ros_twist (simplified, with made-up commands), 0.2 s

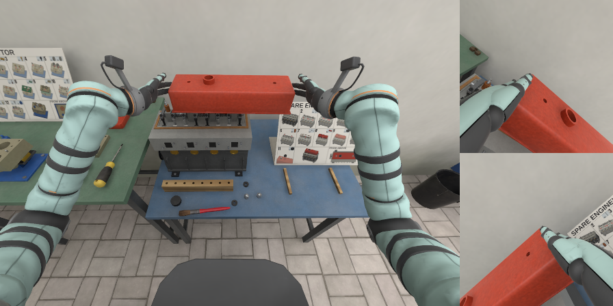R 530 -133 1157, 37 92 -15, 83 -40 -39, 25, tips 47 87 62, 22 120 81, 4 129 85. L 535 133 1155, 33 -93 -16, -84 -37 39, 25, tips 46 -87 63, 22 -121 81, 4 -129 85. Base. Head 0 47. Camera 116 1 1413, 63 0 -78, 1 -100 0

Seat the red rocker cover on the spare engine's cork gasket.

right_twist: {linear: {x: -0.002, y: 0.002, z: 0.001}, angular: {x: 0.00, y: 0.00, z: 0.00}}
right_gripper: {position: 0.010}
right_thumb: {thumb_x: 0.000, thumb_y: 0.000, thumb_z: 0.000}
right_index: {index_x: 0.000, index_y: 0.000, index_z: 0.000}
right_middle: {middle_x: 0.000, middle_y: 0.000, middle_z: 0.000}
left_twist: {linear: {x: -0.002, y: 0.002, z: 0.001}, angular: {x: 0.00, y: 0.00, z: 0.00}}
left_gripper: {position: 0.010}
left_thumb: {thumb_x: 0.000, thumb_y: 0.000, thumb_z: 0.000}
left_index: {index_x: 0.001, index_y: 0.005, index_z: 0.005}
left_middle: {middle_x: 0.000, middle_y: 0.000, middle_z: 0.000}
cmd_vel: {linear: {x: 0.023, y: 0.038}, angular: {z: 0.00}}
head: {pan: 0.00, tilt: 0.00}
